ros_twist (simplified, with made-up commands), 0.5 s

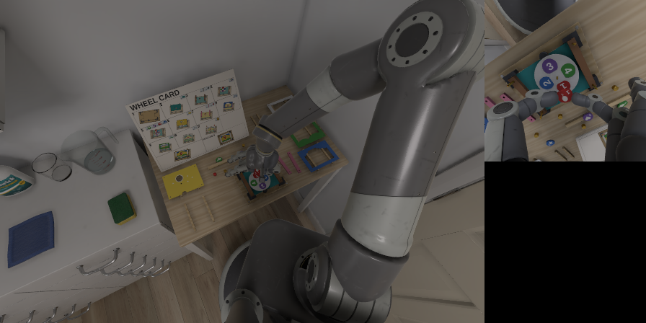R 374 255 60, -1 8 -100, -24 97 8, 21, tips 0 -23 158, 30 113 166, 0 20 160, -30 112 166. Base. Head 20 62. Camera -2 179 861, 44 16 -88, 35 -94 0

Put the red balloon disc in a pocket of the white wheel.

twist: {linear: {x: -0.001, y: 0.000, z: -0.017}, angular: {x: -0.01, y: 0.01, z: 0.01}}
gripper: {position: 0.006}
thumb: {thumb_x: 0.000, thumb_y: 0.000, thumb_z: 0.000}
index: {index_x: 0.000, index_y: 0.000, index_z: 0.000}
middle: {middle_x: 0.000, middle_y: 0.000, middle_z: 0.000}
ring: {ring_x: 0.000, ring_y: 0.000, ring_z: 0.000}
cmd_vel: {linear: {x: 0.000, y: 0.000}, angular: {z: 0.000}}
head: {pan: 0.00, tilt: 0.00}
